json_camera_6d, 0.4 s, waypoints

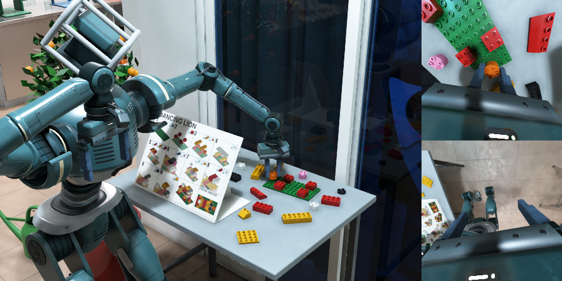R -239 56 1243, 3 91 41, -55 36 -76, 110. L 234 124 2031, 3 91 41, -99 8 -11, 31. Base. Camera 988, -3 -91 -41
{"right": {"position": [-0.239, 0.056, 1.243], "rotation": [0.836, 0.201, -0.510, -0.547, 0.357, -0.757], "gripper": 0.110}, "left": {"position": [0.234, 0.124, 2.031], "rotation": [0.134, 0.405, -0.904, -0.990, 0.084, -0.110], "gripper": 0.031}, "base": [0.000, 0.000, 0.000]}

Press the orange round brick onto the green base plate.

{"right": {"position": [-0.239, 0.056, 1.243], "rotation": [0.836, 0.200, -0.510, -0.547, 0.357, -0.757], "gripper": 0.110}, "left": {"position": [0.235, 0.132, 2.035], "rotation": [0.134, 0.405, -0.904, -0.990, 0.084, -0.110], "gripper": 0.000}, "base": [0.000, 0.000, 0.000]}
